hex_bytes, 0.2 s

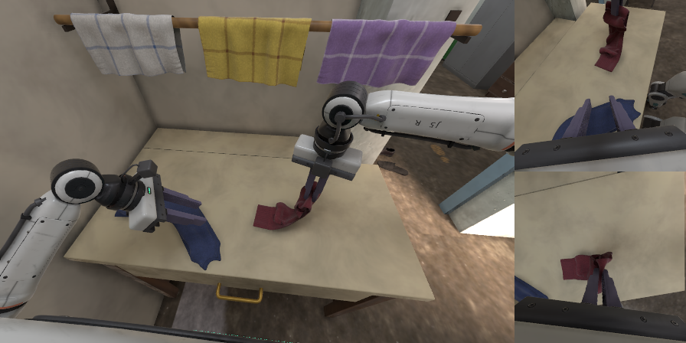R 143 426 292, 0 100 0, 90 0 -43, 9. L -159 460 258, 52 82 23, 41 0 -91, 44. Base. Head 6 49. Camera 1338, 0 75 66, 100 0 0

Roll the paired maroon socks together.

7E379169078980D76EF74800800800800800800A8B800800800800800
